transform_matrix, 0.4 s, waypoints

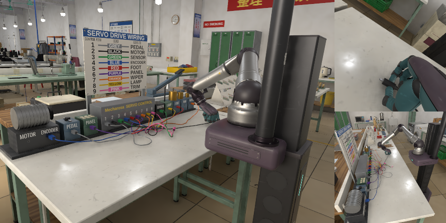R 385 -318 4, 1 -17 -99, -100 -5 0, 3, tips 18 34 106, 18 58 108, 7 45 63, -10 43 56, -22 42 51. Base. Camera -268 855 403, 63 -74 -25, -75 -66 4
matrix: 0.051 -0.999 0.010 0.385 -0.984 -0.052 -0.171 -0.318 0.171 -0.001 -0.985 0.004; gripper: 0.003; thumb: 0.018 0.034 0.106; index: 0.018 0.058 0.108; middle: 0.007 0.045 0.063; ring: -0.010 0.043 0.056; little: -0.022 0.042 0.051
base: 0.000 0.000 0.000

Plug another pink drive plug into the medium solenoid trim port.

matrix: 0.052 -0.999 0.010 0.362 -0.984 -0.053 -0.172 -0.400 0.172 -0.001 -0.985 0.002; gripper: 0.000; thumb: 0.018 0.038 0.104; index: 0.019 0.052 0.105; ring: -0.011 0.042 0.056; little: -0.021 0.041 0.051
